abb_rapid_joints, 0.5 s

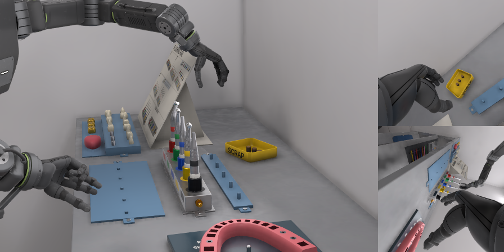R joints 35 87 -74 125 17 9 -27, 423 -241 118, 85 15 -50, -18 98 0, 81, tips 12 -10 103, 20 89 104, 5 90 105, -8 34 55, -18 32 50. L joints 97 75 -102 103 59 -61 58, 547 414 208, 1 0 -100, -94 -35 -1, 45, tips 12 -11 104, 18 -68 106, 3 -69 105, -11 -68 102, -23 -72 92. Torso joints 810. Base. Camera 807 -1239 514, -19 95 -25, 98 19 -3
T_ROB_R: MoveAbsJ [34.9,87.5,-74.2,124.8,16.9,8.9,-27.5], vmax, fine, tool0;
T_ROB_R: g_MoveTo 80.6;
T_ROB_R: Set_thumb [12.1,-10.3,103.3];
T_ROB_R: Set_index [20.0,89.3,104.0];
T_ROB_R: Set_middle [5.1,89.9,105.4];
T_ROB_R: Set_ring [-8.0,33.8,55.1];
T_ROB_R: Set_little [-17.8,32.5,50.1];
T_ROB_L: MoveAbsJ [97.0,75.2,-102.1,102.7,59.5,-60.7,57.6], vmax, fine, tool0;
T_ROB_L: g_MoveTo 44.7;
T_ROB_L: Set_thumb [12.3,-11.2,104.2];
T_ROB_L: Set_index [18.0,-68.4,105.6];
T_ROB_L: Set_middle [3.2,-68.6,105.1];
T_ROB_L: Set_ring [-10.8,-67.9,102.5];
T_ROB_L: Set_little [-23.4,-71.9,92.4];
Set_torso [810.1];
Set_base [0.0,0.0,0.0];

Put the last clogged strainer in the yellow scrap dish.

T_ROB_R: MoveAbsJ [35.0,87.4,-74.3,124.7,16.6,8.8,-27.1], vmax, fine, tool0;
T_ROB_R: Set_thumb [12.2,-10.4,103.3];
T_ROB_R: Set_index [20.1,89.5,103.9];
T_ROB_R: Set_middle [5.2,89.2,105.1];
T_ROB_R: Set_little [-17.7,32.5,50.3];
T_ROB_L: MoveAbsJ [100.5,88.9,-96.7,127.9,60.1,-74.3,63.2], vmax, fine, tool0;
T_ROB_L: g_MoveTo 80.6;
T_ROB_L: Set_thumb [12.3,10.5,103.2];
T_ROB_L: Set_index [18.1,-88.7,104.3];
T_ROB_L: Set_middle [3.2,-89.3,105.1];
T_ROB_L: Set_ring [-10.9,-89.7,101.7];
T_ROB_L: Set_little [-23.4,-87.1,85.8];
Set_base [0.1,0.1,0.0];
